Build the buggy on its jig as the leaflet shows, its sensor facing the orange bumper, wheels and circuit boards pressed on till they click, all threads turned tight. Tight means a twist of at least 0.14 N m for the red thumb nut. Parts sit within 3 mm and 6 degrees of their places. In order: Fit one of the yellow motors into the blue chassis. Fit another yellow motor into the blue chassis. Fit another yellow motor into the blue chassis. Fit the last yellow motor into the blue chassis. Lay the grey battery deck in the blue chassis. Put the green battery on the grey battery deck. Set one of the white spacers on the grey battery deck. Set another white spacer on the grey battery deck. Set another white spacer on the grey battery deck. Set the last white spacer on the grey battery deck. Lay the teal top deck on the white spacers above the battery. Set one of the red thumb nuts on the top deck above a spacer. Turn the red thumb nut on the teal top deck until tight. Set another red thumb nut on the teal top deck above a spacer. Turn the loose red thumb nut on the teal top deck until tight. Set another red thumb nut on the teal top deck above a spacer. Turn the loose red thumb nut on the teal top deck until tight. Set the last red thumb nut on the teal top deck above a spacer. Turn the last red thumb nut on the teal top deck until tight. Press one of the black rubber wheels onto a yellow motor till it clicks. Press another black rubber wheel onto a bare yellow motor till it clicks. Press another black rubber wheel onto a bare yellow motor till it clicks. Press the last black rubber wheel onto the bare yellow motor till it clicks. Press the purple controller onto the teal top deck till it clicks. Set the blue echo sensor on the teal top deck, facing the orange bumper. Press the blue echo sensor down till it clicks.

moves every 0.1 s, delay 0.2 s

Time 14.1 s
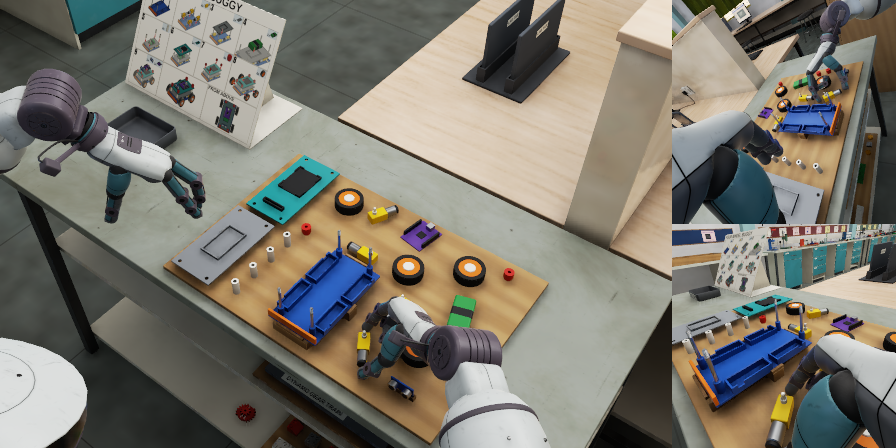C547 R508782437442582505509500600050t522510653i521606655m509554593e551746294 L418737475500600500401500487119t521514652i530370654m506370654e288729469

Rt500505500i500496500
Rt500504500i500496500
Rt500504500i500496500
Rt499504500i500496500
Rt499504500i500495500
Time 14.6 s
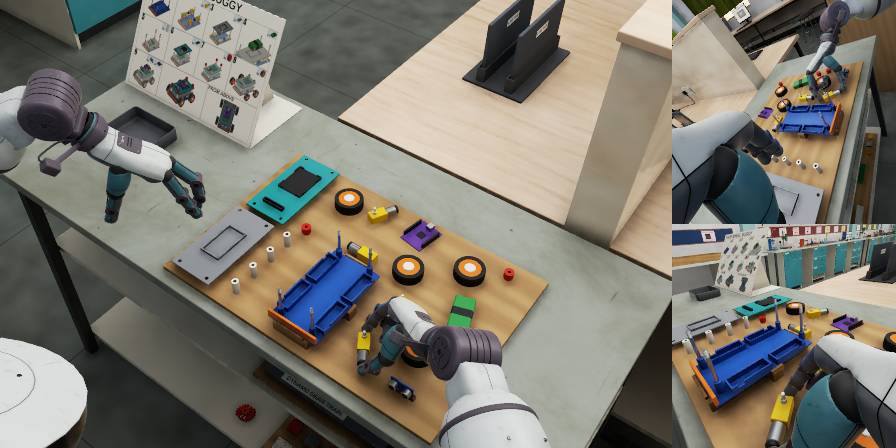C547 R508782437442582505509500600042t522516653i522602655m509554593e551745294 L418737475500600500401500487119t521514652i530370654m506370654e288729469

Rt500499500
Rt500502500i500497500m500500499
Rt500508499i501493499m500500496
Rt500514499i501488499
Rt500515498i501487498m500500496
Rt500516498i501486498m500500496
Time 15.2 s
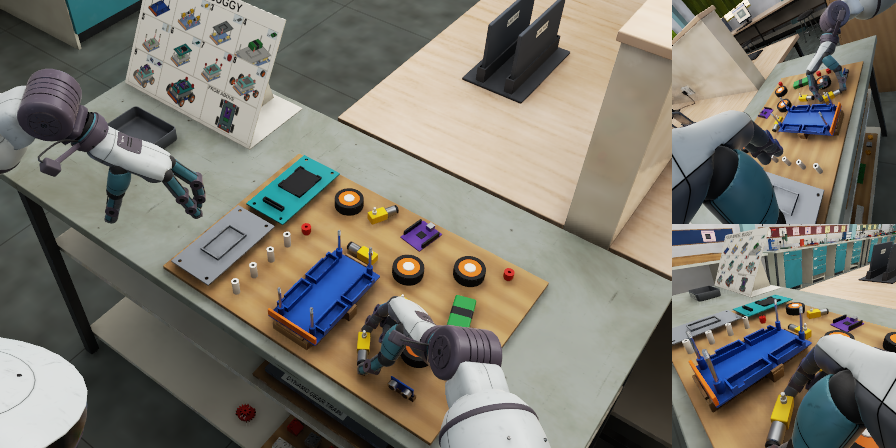C547 R508782437443582505509500600039t522518653i522599655m509555592e551745294 L418737475500600500401500487119t521514652i530370654m506370654e288729469

Rm500500496
Rm500500496
Rm500500496
hold
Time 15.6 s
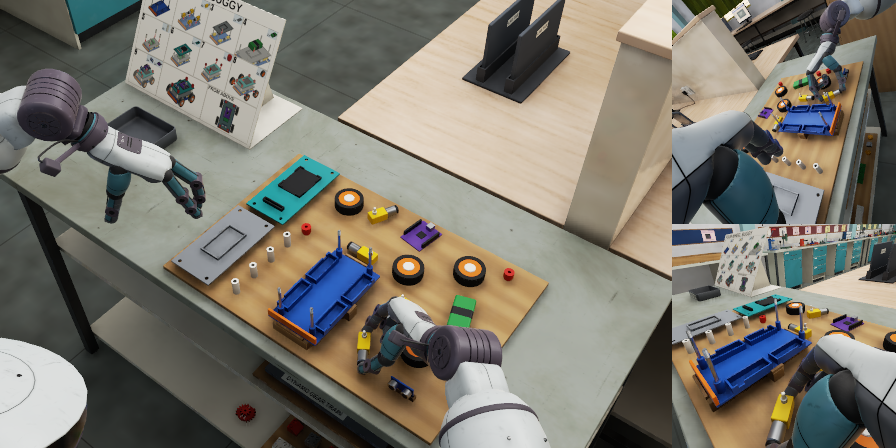C547 R508782437442582505509500600037t522519653i521598654m509555586e551745294 L418737475500600500401500487119t521514652i530370654m506370654e288729469

Rm500500496
R500498500
R500494500
R500487500m500501498
